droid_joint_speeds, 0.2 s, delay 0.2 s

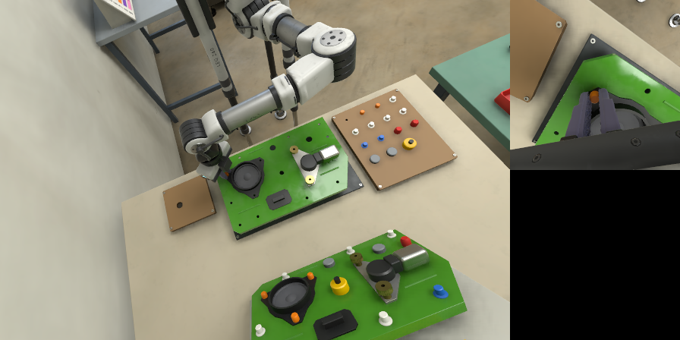R joints -18 99 91 110 81 85 45, 611 -284 51, -1 0 -100, -69 73 0, 12. Torso joints 628. Base. Camera 964 -179 705, -44 -2 -90, 37 91 -20

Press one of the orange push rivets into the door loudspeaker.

[0.00, 0.00, 0.00, 0.00, 0.00, 0.00, 0.00, 0.80, 0.000, 0.000, 0.000, 0.00]
